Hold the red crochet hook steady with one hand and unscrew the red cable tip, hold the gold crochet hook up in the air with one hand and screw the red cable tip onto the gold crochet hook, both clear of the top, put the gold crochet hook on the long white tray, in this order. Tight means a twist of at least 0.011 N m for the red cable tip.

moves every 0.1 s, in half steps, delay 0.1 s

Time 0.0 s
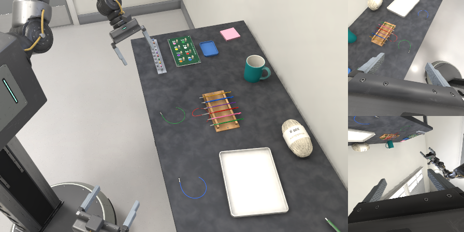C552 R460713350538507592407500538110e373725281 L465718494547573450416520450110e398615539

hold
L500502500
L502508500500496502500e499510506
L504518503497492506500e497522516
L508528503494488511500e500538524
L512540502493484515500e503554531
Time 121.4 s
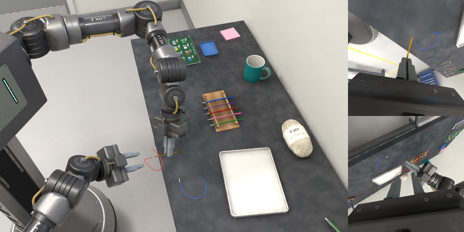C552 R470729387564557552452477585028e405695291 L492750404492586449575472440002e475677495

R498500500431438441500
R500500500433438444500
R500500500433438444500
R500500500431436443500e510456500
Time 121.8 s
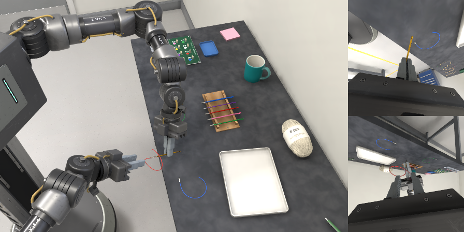C552 R470729387564557552425533557028e406690290 L492750404492586449575472440002e475677495

R500500500435440444500
R511508508449452457500
R519520518464468471500
R528524523474476477500
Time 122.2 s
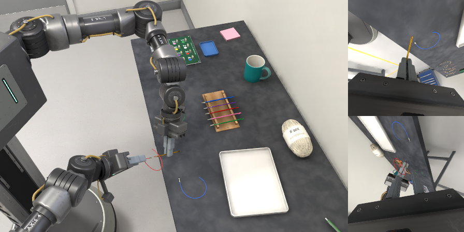C552 R472731388564557552431572505028e408683291 L491750404492586449575472440002e475677495

R528526523477478480500
R525522521480482484500
R517518517486486487500
R510510510492492490500
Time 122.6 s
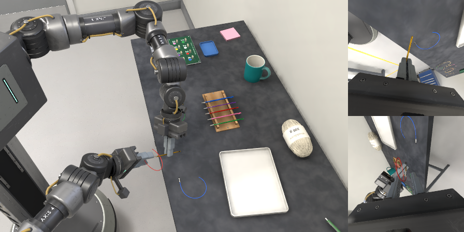C552 R478736393563557552443580482028e412684298 L492750404492586449575472440002e475677495

R505506505495496495500
hold
hold
R498500500500500500472
hold
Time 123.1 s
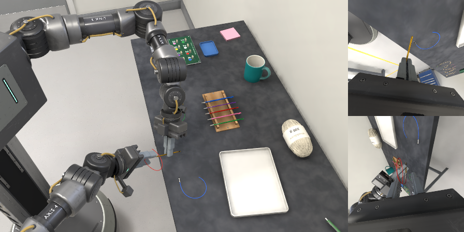C552 R479737394564557552445581479028e412684299 L492750404492586449575472440002e475677495

hold
hold
hold
hold
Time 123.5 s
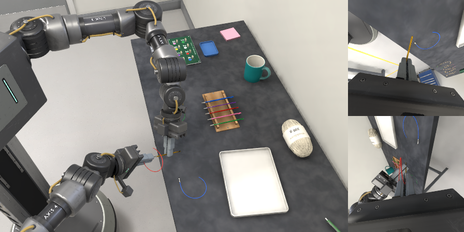C552 R478737394564557552445581478002e412684299 L492750404492586449575472440002e475677495

hold
hold
R500498500511508508500
R500498500521520518500
R500500500536532529500
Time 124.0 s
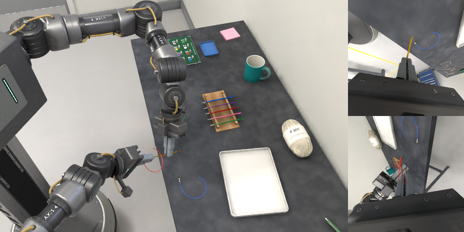C552 R478737394563557552441579485002e412685298 L492750404492586449575472440002e475677495

R500500500546542538500
R500500500557552548500
R500498500564558554500
R500500500567560556500
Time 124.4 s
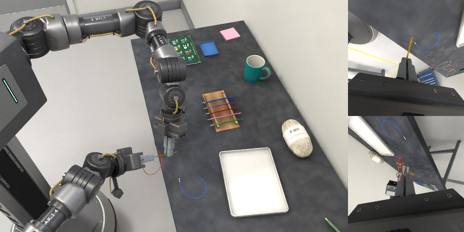C552 R479737394563557552423556532002e410692298 L492750404492586449575472440002e475677495

R500500500567562556500
R500500500567562556500
R500500502567562556500
R500498502567562556500
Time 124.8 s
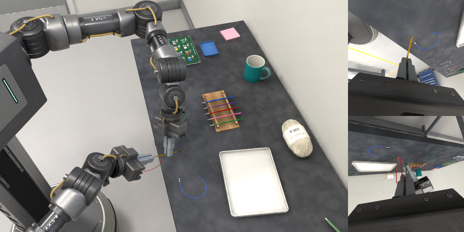C552 R479737394563557552439496579002e407702300 L492750404492586449575472440002e475677495

R500498502567562556500
R500500500569562557500
R500500500569562557500
R500498500567562556500
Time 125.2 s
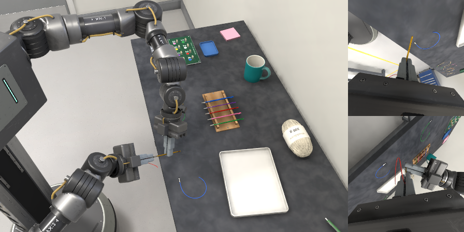C552 R479737394564557552490439579002e404712304 L492750404492586449575472440002e475677495

R500498502567562558500
R500498502567562556500
R500500502567562556500
R500498500569562557500
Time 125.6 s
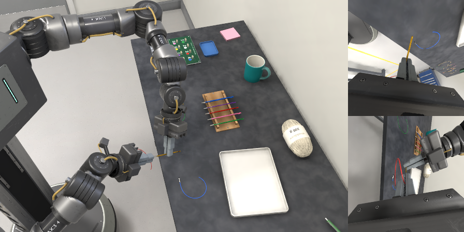C552 R479737394564557551553419525002e400723311 L492750404491586449575472440002e475677495

R500498500569562557500
R500498500569562557500
R500498500567560556500
R502500500567560556500
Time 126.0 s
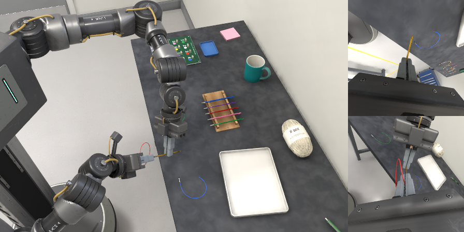C552 R479737393563557552577452459002e397731320 L492749404491586449575472440002e475677495

R500500502567562556500
R500500500567564556500
R500498500567562556500
R500498500567562556500e491516541
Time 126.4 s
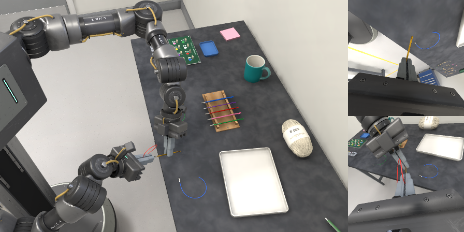C552 R479737394564557552561504421002e395735327 L492750404491586449575472440002e475677495

R500500500567562556500e494510523
R500500500567562556500e497504506
R500500500569562557500e498500498
R500498498567562556500e501498492
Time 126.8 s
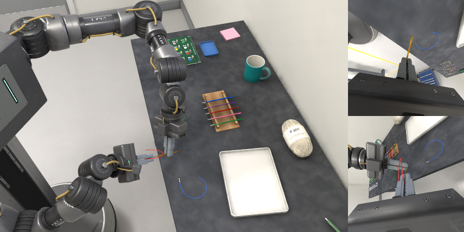C552 R479737394563557552509561421002e394738333 L492750404492586449575472440002e475677495

R500498500567562556500e500502502
R500498500562556551500
R500500500553548544500
R500500500541538534500
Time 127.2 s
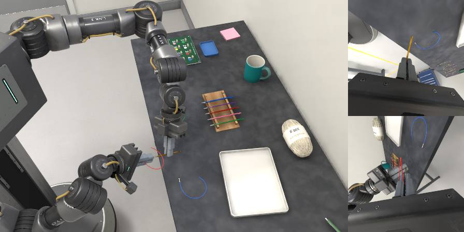C552 R479737394563557552451582470002e393739336 L492750404492586449575472440002e475677495

R498500500528526525500
R498500500514514513500
R500500500
hold
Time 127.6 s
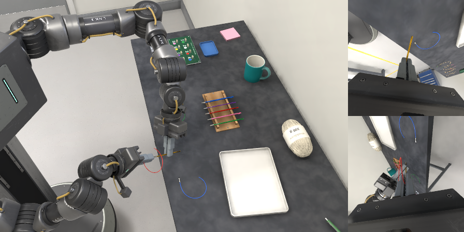C552 R479737394564557552439579488002e392740340 L492750404492586449575472440002e475678495

hold
R500500500500500500526
hold
hold
hold
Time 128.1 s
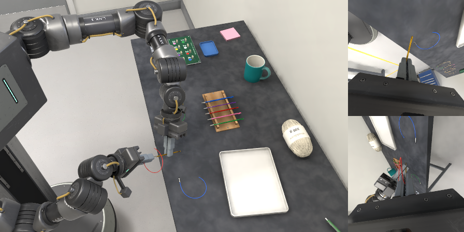C552 R479737394564557552439579488016e392739340 L492750404492586449575472440002e475678495

hold
hold
R495494495498498498500e503496484
R488488490493494495500e508490463
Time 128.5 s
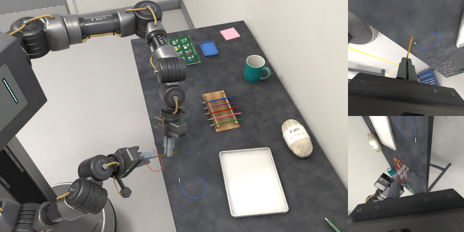C552 R478737394564557552440579487028e392739339 L492750404492586449575472440002e475677495

R479480480488488490500e512482443
R472474475482482485500e514476431
R470472474477478480500e515470424
R472474477475478479500e516462418
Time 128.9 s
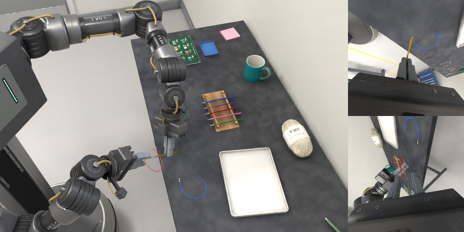C552 R474733390564557552448582474028e394736329 L492750404492586449575472440002e475677495

R479480482466468472500e518448406
R490490490448452459500e517444414
R497498495436442446500e511456439
R500500500433438444500
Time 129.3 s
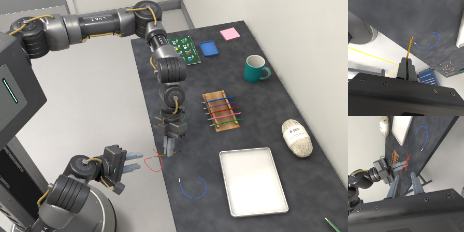C552 R470729387564557551488573433028e398725309 L492750404492586449575472440002e475677495

R500500502431436441500
R500500500433436444500
R500500498431436441500
R500498500431436441500
